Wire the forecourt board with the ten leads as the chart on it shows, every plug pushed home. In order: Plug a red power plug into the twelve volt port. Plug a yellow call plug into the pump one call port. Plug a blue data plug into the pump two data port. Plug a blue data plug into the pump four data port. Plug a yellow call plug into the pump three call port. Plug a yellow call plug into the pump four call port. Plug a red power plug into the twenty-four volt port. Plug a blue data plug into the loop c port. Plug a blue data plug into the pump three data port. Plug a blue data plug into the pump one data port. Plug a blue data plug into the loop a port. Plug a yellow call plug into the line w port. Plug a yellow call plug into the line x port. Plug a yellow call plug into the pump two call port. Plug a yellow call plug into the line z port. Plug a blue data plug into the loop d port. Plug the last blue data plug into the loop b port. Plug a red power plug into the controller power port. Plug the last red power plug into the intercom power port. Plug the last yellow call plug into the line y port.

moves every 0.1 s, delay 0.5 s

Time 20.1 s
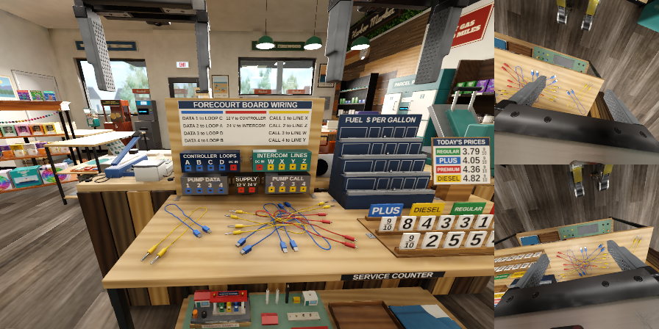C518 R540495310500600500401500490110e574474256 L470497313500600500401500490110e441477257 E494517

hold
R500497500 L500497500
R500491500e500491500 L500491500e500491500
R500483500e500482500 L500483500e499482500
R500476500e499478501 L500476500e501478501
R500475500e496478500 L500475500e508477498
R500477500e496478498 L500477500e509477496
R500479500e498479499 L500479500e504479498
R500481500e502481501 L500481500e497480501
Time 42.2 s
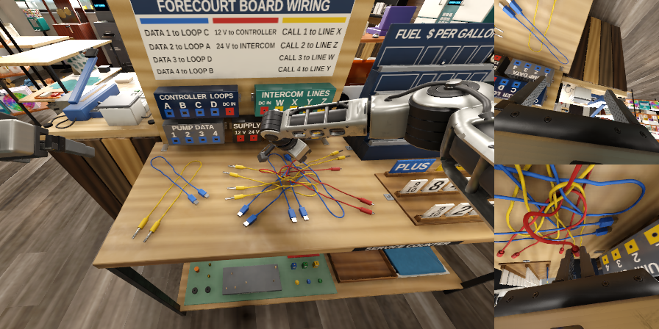C544 R547602365556576534448500585013e572534311 L404561320492577564401500487110e370543229 E492543

R469494511501481500500e492495501
R468494510500482500500e490494501
R468495510500482500500e490496501
R469495510500481500500
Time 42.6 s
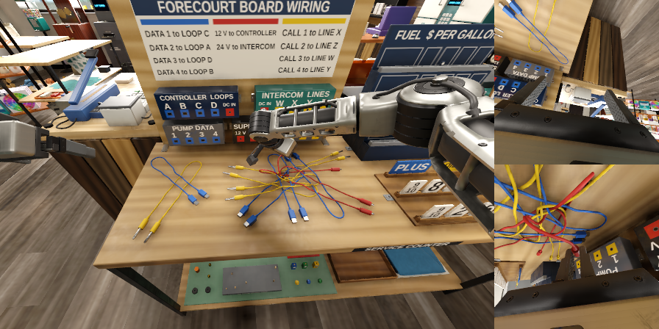C544 R531600371542576550424501565013e568533312 L404562320492577564401500487110e370543229 E492543

R469494511500481501500
R470493511501482501500
R470494511501483500500
R474495511500485500500
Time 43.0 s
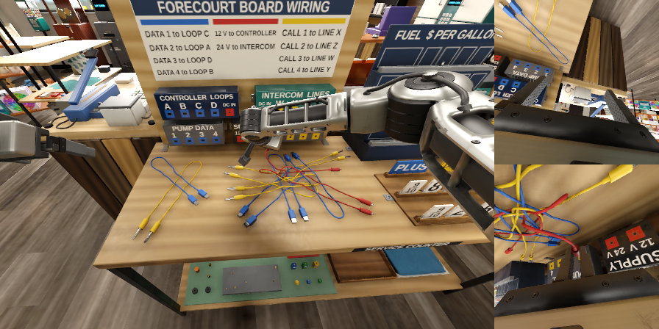C544 R517597376527575560409501540013e563532312 L404562320492577564401500487110e370543229 E492543

R480497511500488500500
R487498511500492501500
R493500509500496501500
R497500505e495497500
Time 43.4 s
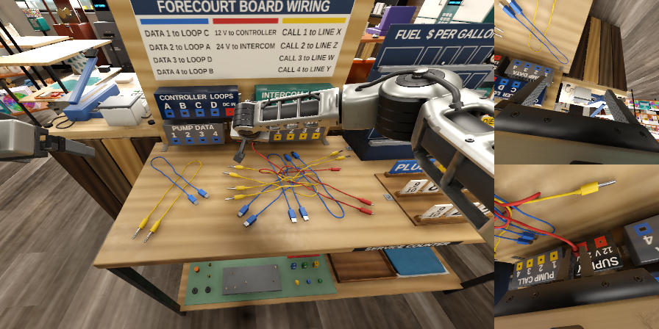C544 R504595380509575565401500513013e560531313 L404561320492577564401500487110e370543229 E492543

R499500502e497497500
hold
R500501500500500500500
hold
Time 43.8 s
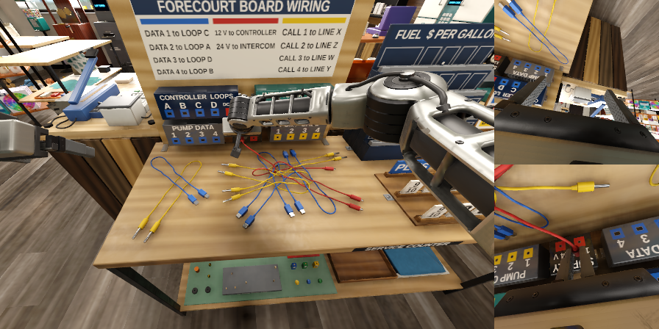C544 R495593385498575566400501496013e556532313 L404561320492577564401500487110e370543229 E492543

R500500500
hold
hold
R500501500
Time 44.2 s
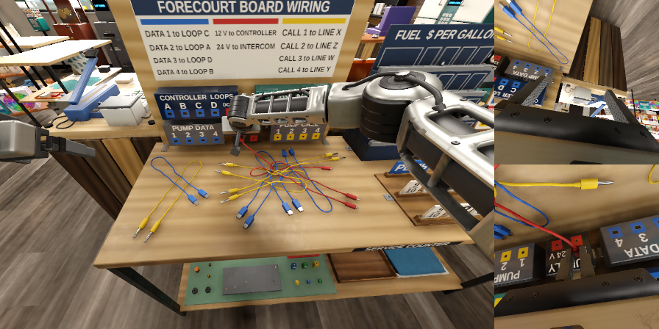C544 R494593387496575566400500494013e555532313 L404562320492577564401500487110e370543229 E492543

R500503501
R500507501
R500512502
R500517503
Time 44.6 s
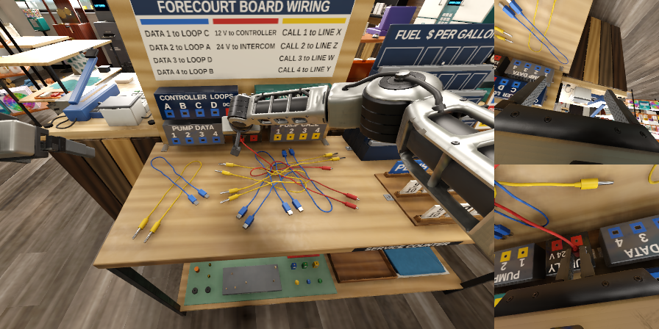C544 R494593387496575566400500494013e555532313 L404562320492577564401500487110e370543229 E492543

R500520504
R499517505
R499511507
R500506508
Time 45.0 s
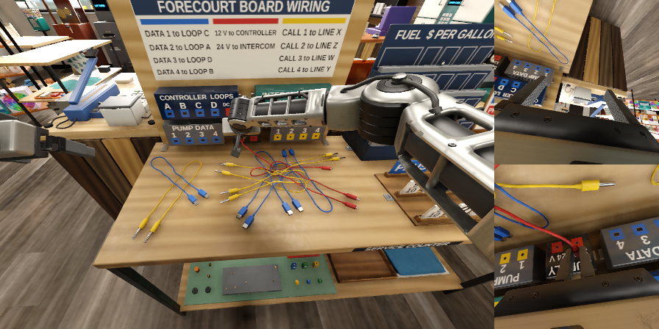C544 R494596387496575566400500494013e555533313 L404562320492577564401500487110e370543229 E492543

R499503508
R499500509501500500500
R499500510
R499500512
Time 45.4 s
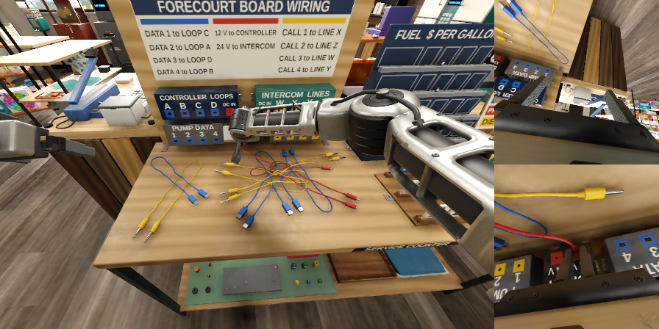C544 R494603389496575566400500494013e552538313 L404562320492577564401500487110e370543229 E492543

R499500513502500500500
R499500515
R499500514
R499500513503499501500
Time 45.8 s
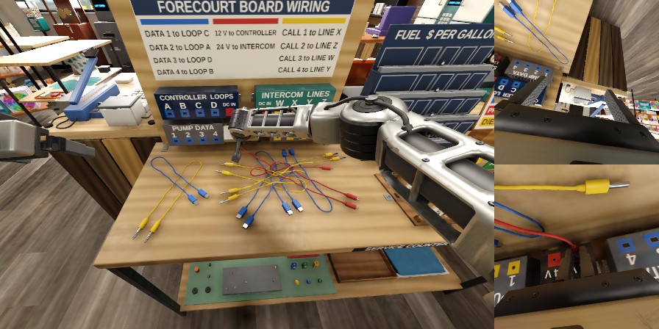C544 R494604392496575566400500494013e549541313 L404562320492577564401500487110e370543229 E492543

hold
hold
hold
R499500511
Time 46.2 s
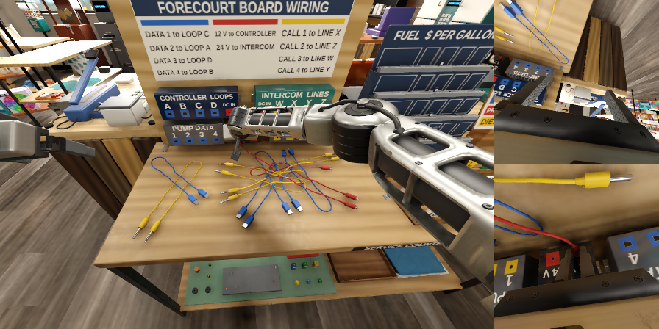C544 R493604395497575566400501494013e546542313 L404561321492576564401500487110e370543230 E492543

R500500508503500501500
R500500505502500501500
R499499503
R499499503
R499499503501500500500
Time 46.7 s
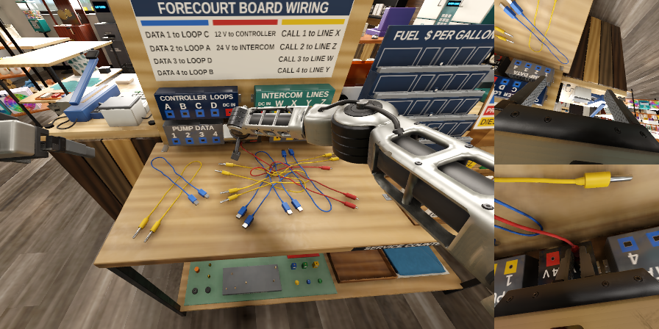C544 R493604395497575566400501494013e546542313 L404561321492576564401500487110e370543230 E492543

hold
hold
R500499502501499501512
Re500496501
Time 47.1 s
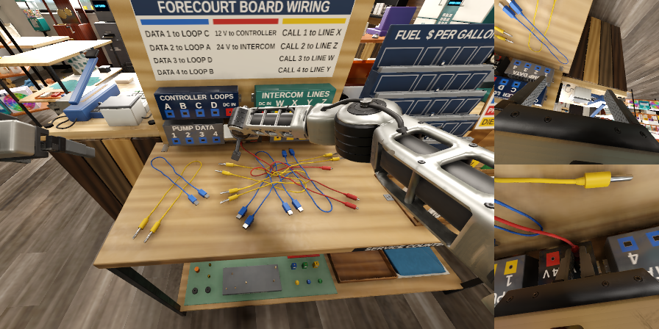C544 R494604394496575566400500494013e547542312 L404562320492577564401500487110e370543229 E492543

R500500502501500500500
hold
hold
R500499499
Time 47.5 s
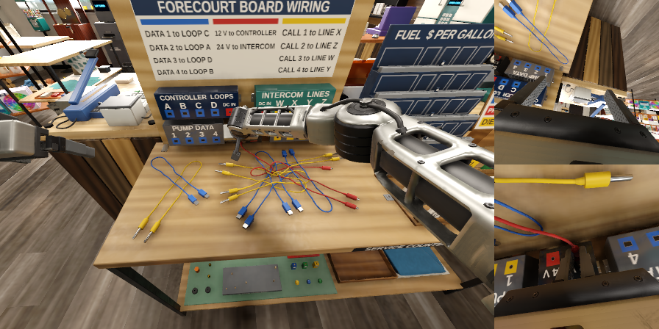C544 R494604394497575566400501494013e547542312 L404561320492577564401500487110e370543229 E492543

R500497498
R500493494
R501489490500499500500
R501483488500496500500
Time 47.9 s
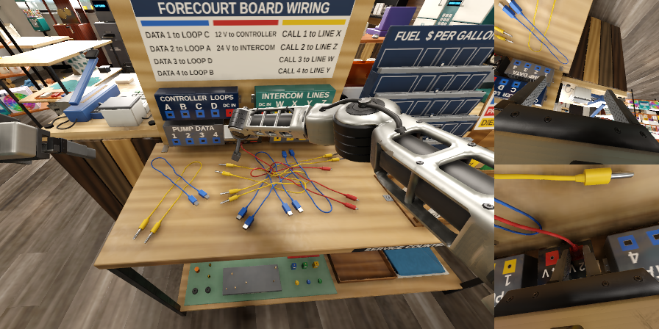C544 R494605395496574567400500494025e547541312 L404562320492577564401500487110e370543229 E492543

R501479487499493500500
R500475491499489500500
R500474495500485500500
R500475498500483500500
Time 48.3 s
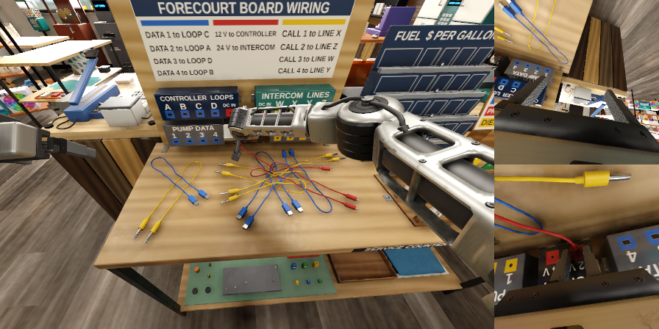C544 R494604393496574567400500494025e548540312 L404562320492577564401500487110e370543229 E492543

R499475499499482500500e517487498
R499478495499482500500e517487497
R499483490500482500500
R499490484500482500500
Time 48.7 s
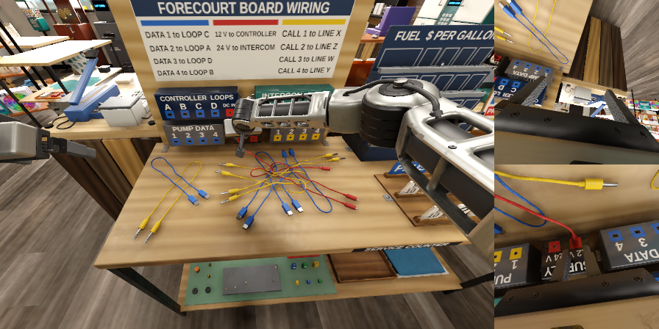C544 R494596389491575566401500486025e557534313 L404562320492577564401500487110e370543229 E492543

R498495480500482500500
R497499478500482499500
R498503477499482499500
R499509482499482500500
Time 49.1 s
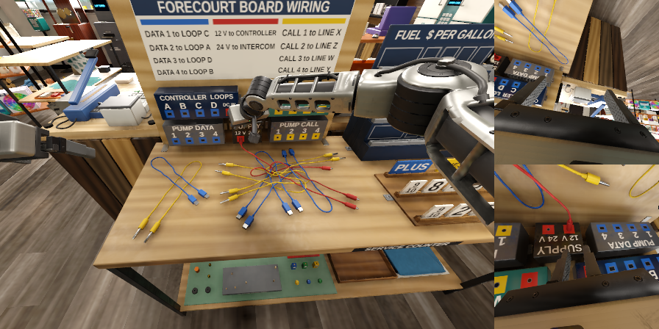C544 R494583387472575560409500458025e566528312 L404562320492577564401500487110e370543229 E492543

R499515487500482500500
R499521493500482499500
R500524497499482499500
R500526499499481499500
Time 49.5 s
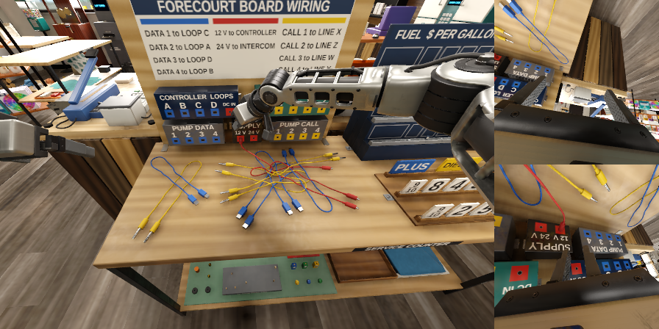C544 R493580379458575550424501435025e574527310 L404561320492577564401500487110e370543229 E492543

R500526500500481500500e491522501
R499526500501482500500
R498525499501483500500
R498524499500485499500
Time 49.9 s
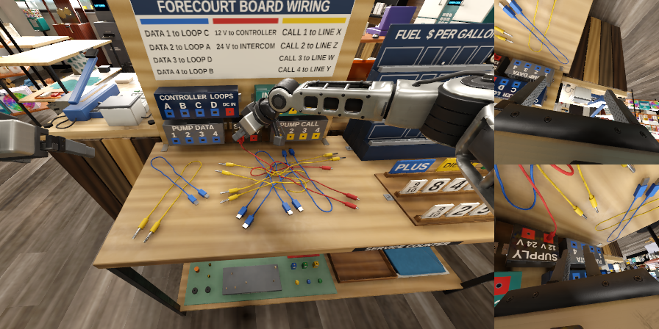C544 R492586373446576537444500417025e578533309 L404561320492577564401500487110e370543229 E492543

R496520500500488499500
R495515500501493500500
R495510500501497500500
R496505501
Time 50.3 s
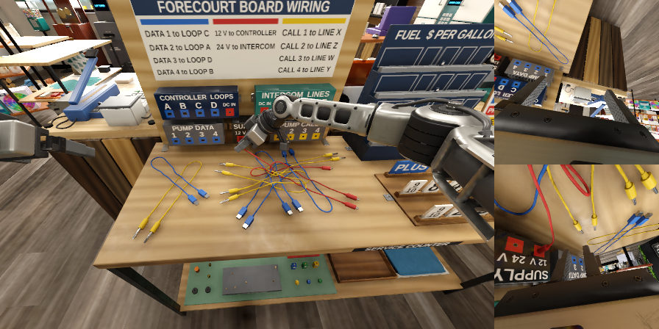C544 R492598372439576520469500405025e575543309 L404562320492577564401500487110e370543229 E492543

R498501501500499500500
R500500501
hold
hold
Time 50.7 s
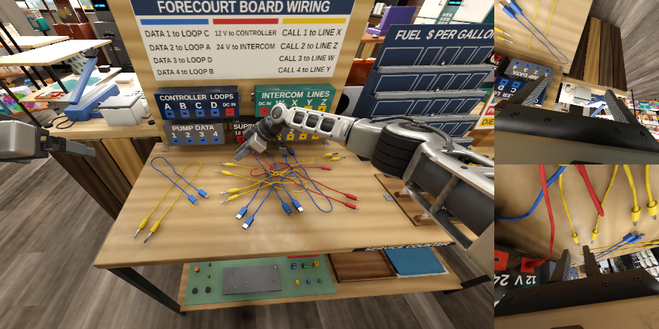C544 R491606372436576509486500401025e567551310 L404562320492577564401500487110e370543229 E492543

hold
hold
R499500500
R498501500
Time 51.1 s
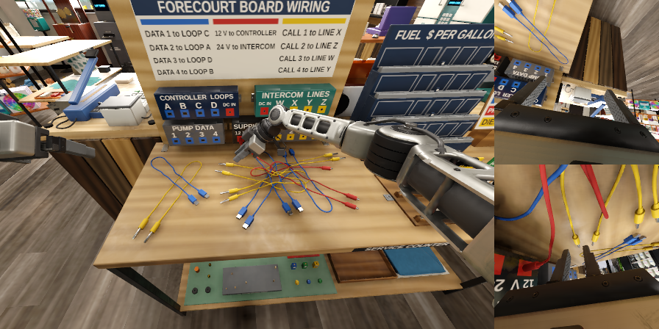C544 R490608372436576508487500401025e565552310 L404562320492577564401500487110e370543229 E492543

R495504501
R493508501
R490511501
R489513501
R491514501
R494513501
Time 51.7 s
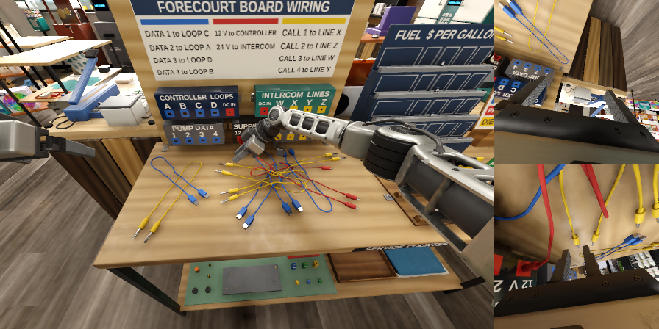C544 R489608372436576508487500401025e565552310 L404562320492577564401500487110e370543229 E492543

R497510500
R500507500
hold
R500501500
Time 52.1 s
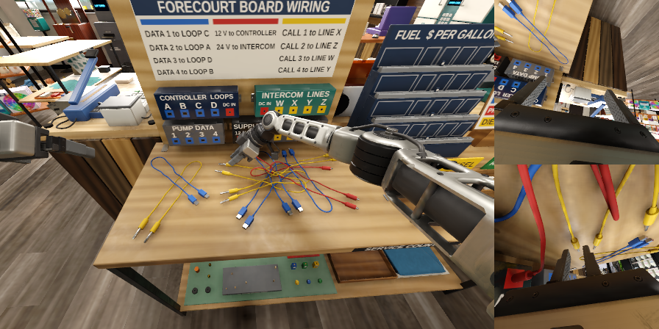C544 R485613373436576508487500401025e559554310 L404562320492577564401500487110e370543229 E492543

R499501500500501499476
hold
R500499500500500500500
hold
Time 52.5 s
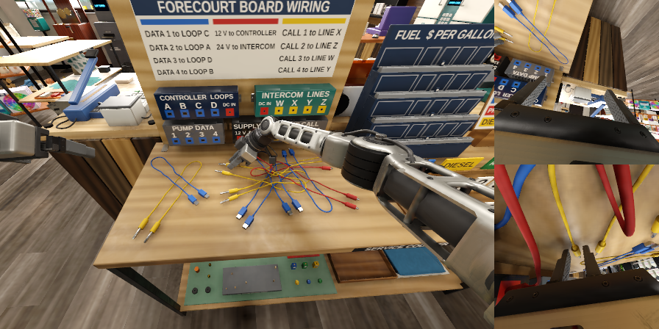C544 R484617373436576508487500401025e556557309 L404562320492577564401500487110e370543229 E492543

hold
R500500500
hold
hold
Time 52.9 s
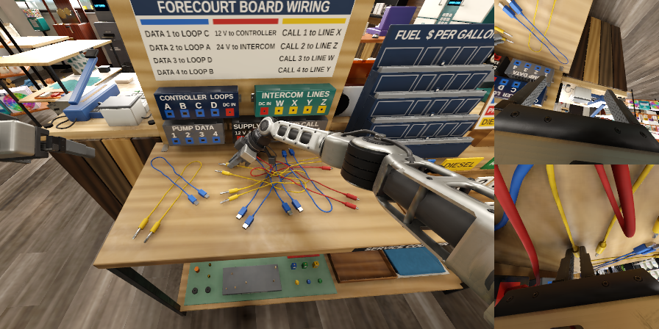C544 R484617373437577509487500401012e556557309 L404562320492577564401500487110e370543229 E492543

R500499500
R501497500
R503490499500501500500
R505482498500502500500e517487503
R506473496500505500500
R505466494500510500500
R504461491499514500500
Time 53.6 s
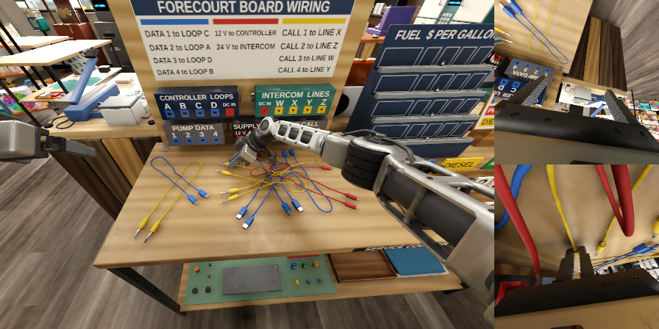C544 R484617373437577509487500401012e556557309 L404562320492577564401500487110e370543229 E492543

R502458489499517500500e528463499
R502458488500519500500e523458498
R504460488499519500500e516460497
R511467491499519500500e516465494
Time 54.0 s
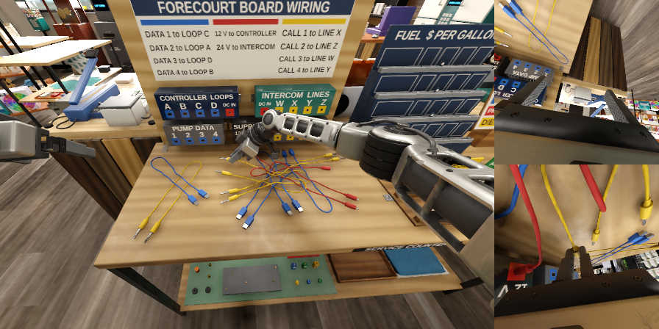C544 R486608372437577513481501402012e563552310 L404562320492577564401500487110e370543229 E492543

R520476494499520500500
R531486498499520501500
R539493501499520501500
R543498503499519500500
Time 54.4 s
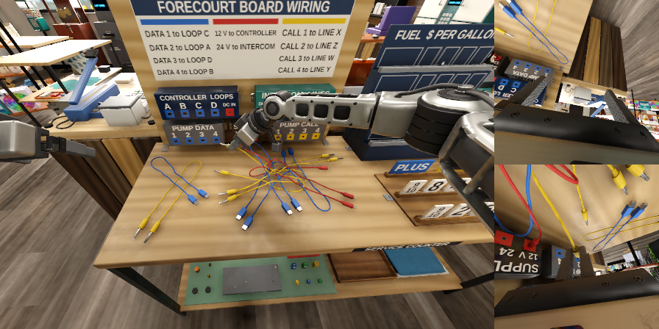C544 R487590367443577529456501410012e575537310 L404562320492577564401500487110e370543229 E492543

R544499503499519499500e523494487
R545501503500520500500e521496487
R545501504500520500500e520499487
R542503506499520500500e515502490
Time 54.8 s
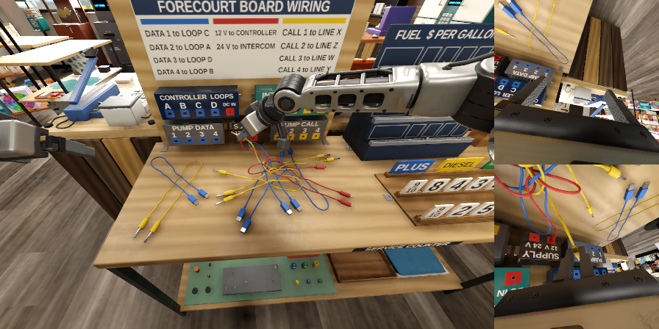C544 R496581365452577542435500424012e583524306 L404562320492577564401500487110e370543229 E492543

R536505510499519500500e507501495
R525512517500519499500e497505503
R515517523500519499500e486508511
R506519526500516499500e479509515
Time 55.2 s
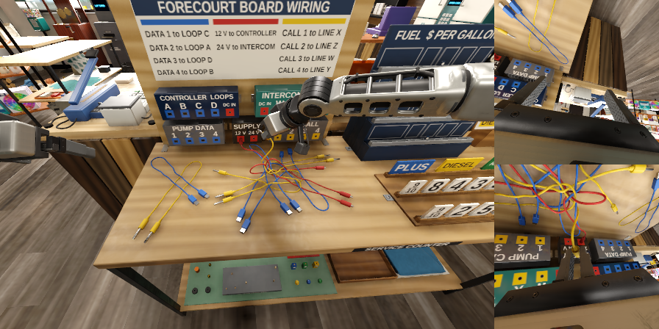C544 R517581367468577555414500450012e594522300 L404562320492577564401500487110e370543229 E492543

R501517526500513500500e477509515
R499512521500508500500e480507512
R499507514500504500500
R500503508
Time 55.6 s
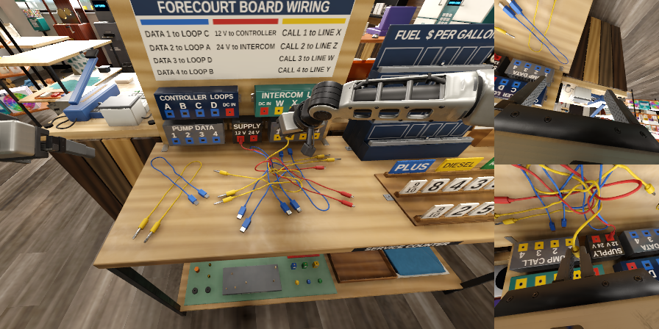C544 R531584372485577562403500477012e597524298 L404562320492577564401500487110e370543229 E492543

hold
R500500501
hold
hold
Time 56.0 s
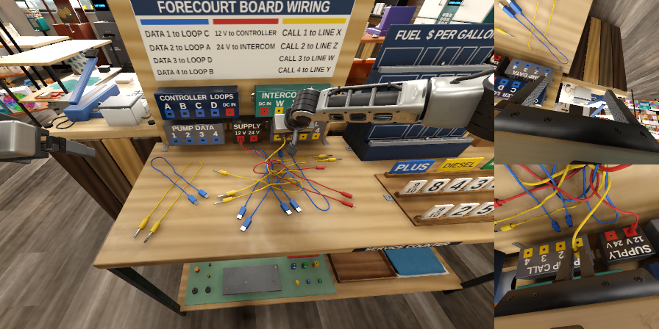C544 R532591382496578563400500493012e588527304 L404562320492577564401500487110e370543229 E492543

hold
hold
R500501500
R500503500
R500508501
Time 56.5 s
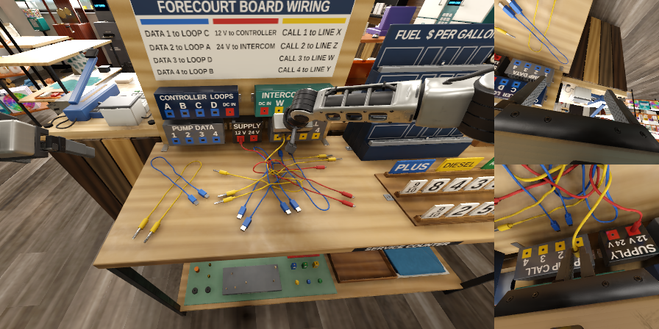C544 R532591384496578563400500494012e587528305 L404562320492577564401500487110e370543229 E492543

R500513501
R500520502500501500500
R500524503
R500521505
R500516506
R500510508
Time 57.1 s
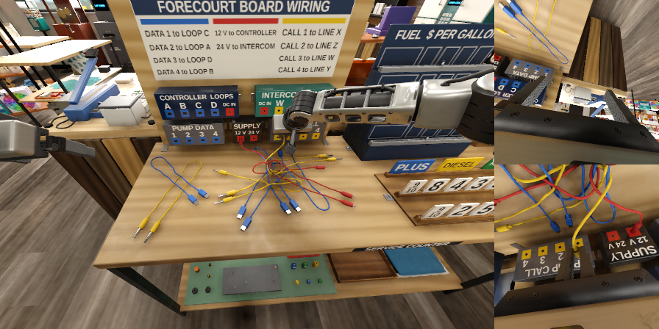C544 R531593384496578563400500494012e587529305 L404562320492577564401500487110e370543229 E492543

R499504509
R498501509e491499504
R499500510
R499500511
